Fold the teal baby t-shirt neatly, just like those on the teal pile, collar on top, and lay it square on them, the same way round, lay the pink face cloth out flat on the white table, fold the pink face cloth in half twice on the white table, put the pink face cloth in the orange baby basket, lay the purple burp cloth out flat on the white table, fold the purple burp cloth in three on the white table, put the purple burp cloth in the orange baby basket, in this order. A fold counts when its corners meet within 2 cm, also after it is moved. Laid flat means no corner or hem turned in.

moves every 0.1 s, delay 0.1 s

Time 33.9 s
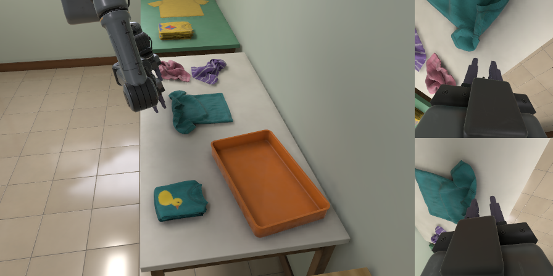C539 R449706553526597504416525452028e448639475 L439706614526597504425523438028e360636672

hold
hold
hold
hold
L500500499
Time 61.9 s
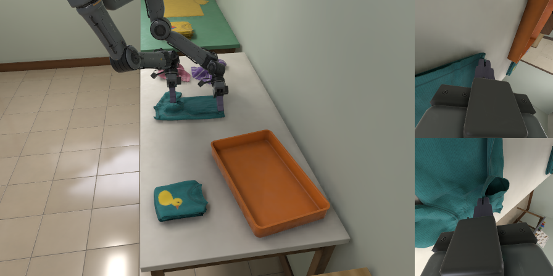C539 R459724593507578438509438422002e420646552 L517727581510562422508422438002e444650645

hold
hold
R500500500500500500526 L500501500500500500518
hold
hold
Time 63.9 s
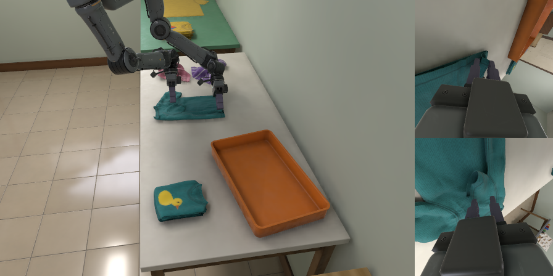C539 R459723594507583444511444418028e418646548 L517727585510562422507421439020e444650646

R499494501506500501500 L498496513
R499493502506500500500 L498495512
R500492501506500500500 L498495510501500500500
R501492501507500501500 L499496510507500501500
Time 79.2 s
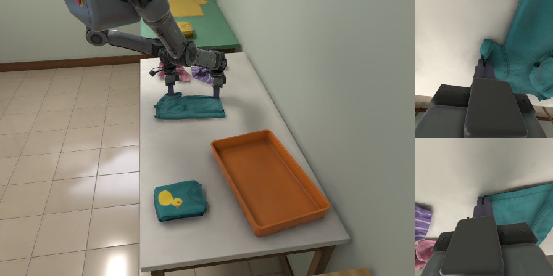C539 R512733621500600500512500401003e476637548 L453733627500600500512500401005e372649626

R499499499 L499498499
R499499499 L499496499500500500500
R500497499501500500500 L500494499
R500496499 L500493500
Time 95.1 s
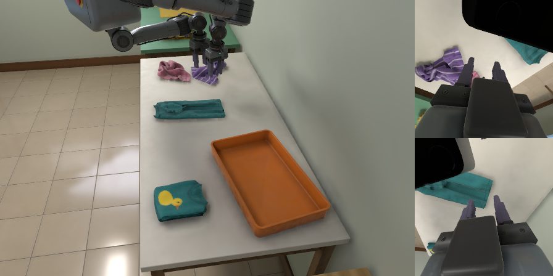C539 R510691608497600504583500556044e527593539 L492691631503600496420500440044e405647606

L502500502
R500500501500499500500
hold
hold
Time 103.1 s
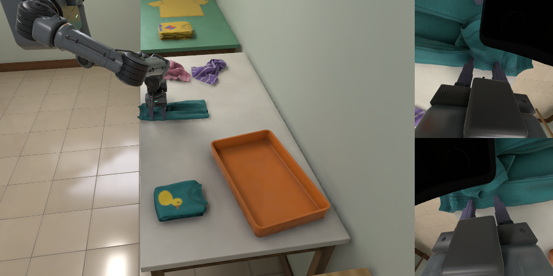C539 R441733573500600505600500510044e437632503 L438732602501600495400501490044e352681633

R483502498 L483502499
R486502498 L486502499
R488502499 L488502499
R490502499 L490502499
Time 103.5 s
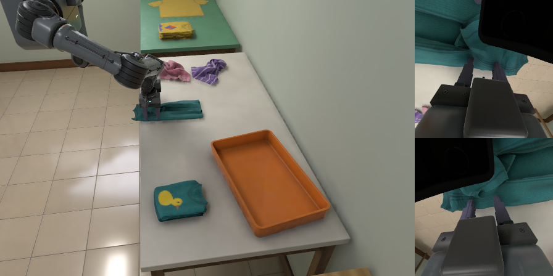C539 R435733573500600505600500510044e436633502 L432732601501600495400501490044e346681634

hold
R496502499
hold
hold
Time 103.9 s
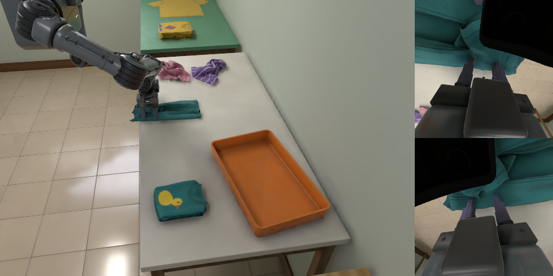C539 R433733573500600505600500510044e436634501 L430732601501600495400501490044e344681635

hold
R498499499 L497500500
R498496499 L497497500
R499494499 L498494500
R500492500 L500492500
R501491501 L501491500
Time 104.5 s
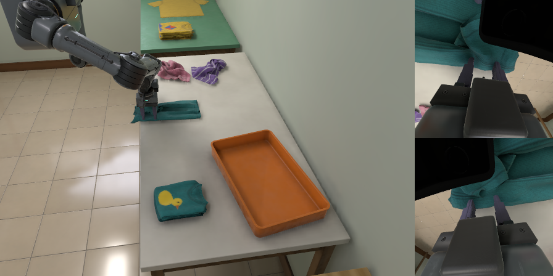C539 R432731572499600505600500510044e436633501 L429730601501600495400500490044e344681634

R501490500 L501490500
R501489500 L501489501
R502489500 L502489500
R503489500 L503489500
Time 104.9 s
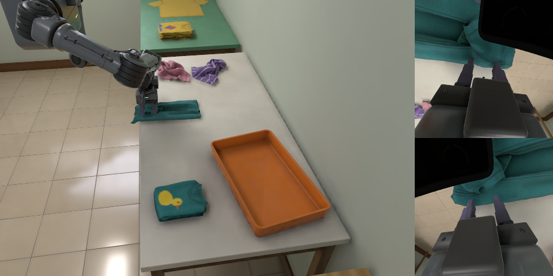C539 R432727572499600505600500510044e437631500 L430727601501600495400500490044e344681634

R505489500 L505489500
R512490501e505489502 L513490501
R523491502 L523491502
R537491503 L537491503
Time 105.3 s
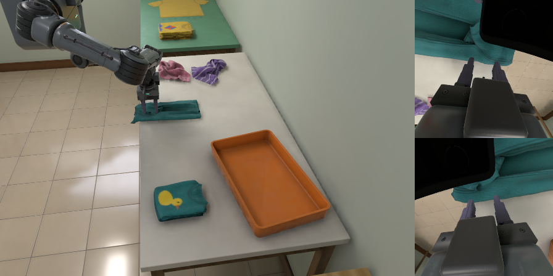C539 R435722572499600505600500510044e438628500 L432722601501600495400500490044e348681632

R546492503 L546492504
R550493504 L550493504
R548495504 L549495505
R541498504 L541498504
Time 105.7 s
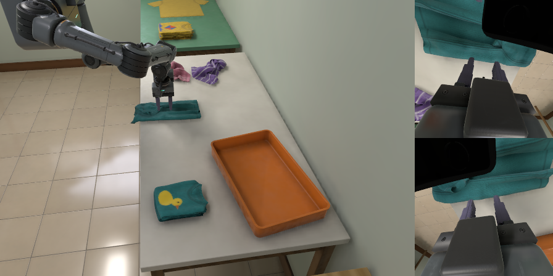C539 R454718574499600505600500510044e441623504 L451718602500600495400500490044e365679628

R534501503 L533500503
R528502503 L527502503
R525502502 L525502503
R522503502 L522503503
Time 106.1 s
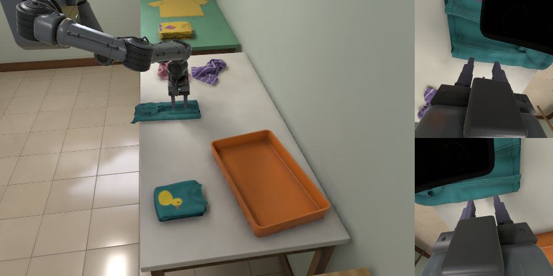C539 R470718575499600505600501510044e442621510 L467718604500600495400500490044e379674627

R518504502 L519503502
R514504502 L514504501
R512504501 L512504501
R511503501 L510504501
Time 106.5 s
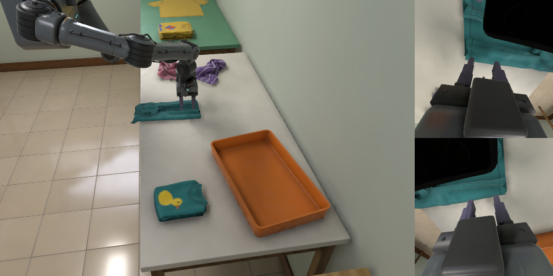C539 R478720576499600505600501510044e442621516 L476720605500600495400500490044e387670627

R509503501 L509503501
R507503501 L507503501
R506503500 L506502500
L504501500
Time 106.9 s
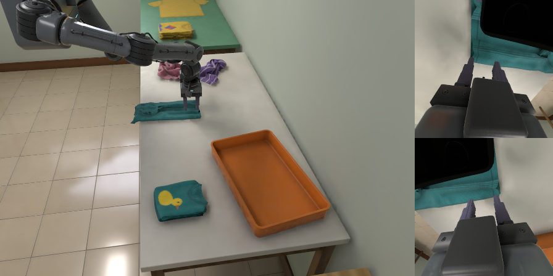C539 R483721576499600505600500510044e442622520 L480721606500600495400500490044e391668627

R501501500
hold
hold
R500502500 L500503500
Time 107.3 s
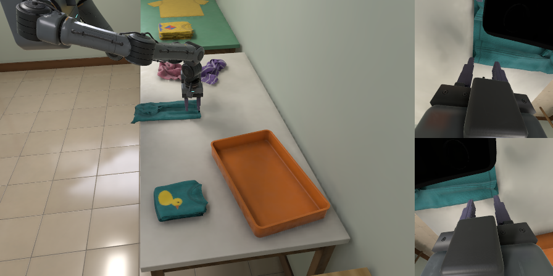C539 R483722577499600505600500510044e442622521 L481721606501600495400500490044e392668627

R501505500 L500506500
R500509501 L499509500
R500512501500499500500 L499511501
R500514501 L500514501500499500500
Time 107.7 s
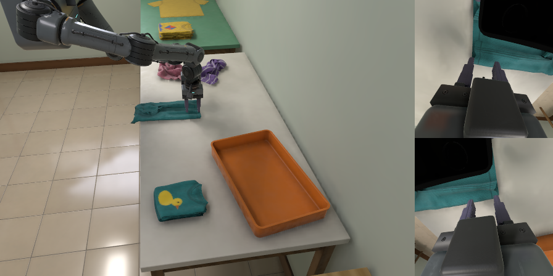C539 R484724577499600505600500510044e442623522 L481724605501600495400500490044e392668627

R501515501 L500516501
R501515501500499500500 L500515501500499500500
R501513501 L500512501
R500509501 L500509500500499500500
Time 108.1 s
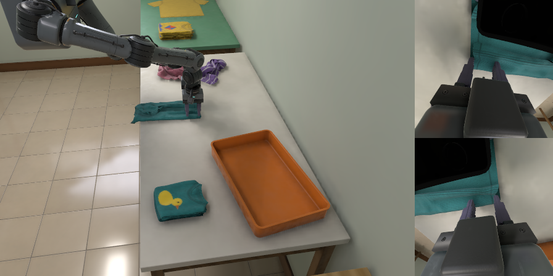C539 R484730577499600505599501511044e440627526 L481730606500600495401500489044e392668628

R501506500 L500506500
L500504500
hold
hold
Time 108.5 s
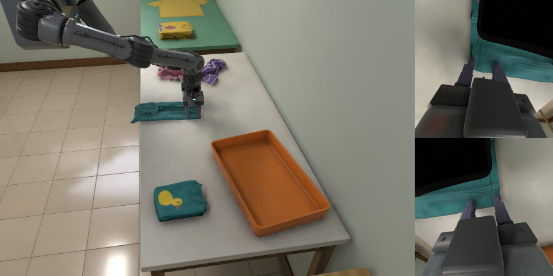C539 R484733577499600505599500512044e439628528 L481733606501600495401500488044e393667628

R499503499500499500497 L498502500500500500497
R498503499
R497502499 L497503500
R497503499500500500508 L496503500500500500508
R496503499500500500497 L496503500500500500497
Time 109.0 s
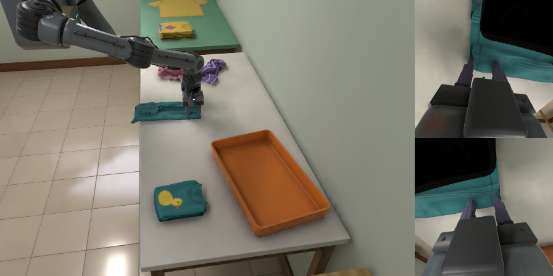C539 R484733577499600505599500513042e439628527 L481733606501600495401500488041e392668628

L495503500
R495503499 L495503500500500501500
R495503499500500500496 L495503500500500501508
R495503499500500501508 L495503499
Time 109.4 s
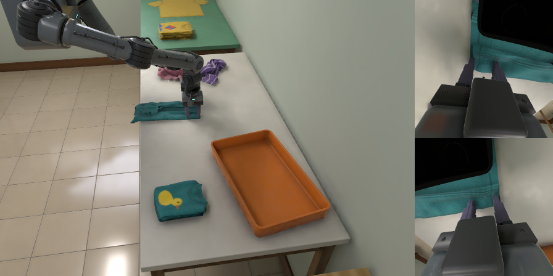C539 R483733577500600505599500513042e439628526 L480733606501600495401501488042e391669628

R495503499500500501497 L495503499500500501497
R495503499e501498500 L495503500
R495503499 L494503499
R495503499 L494503500
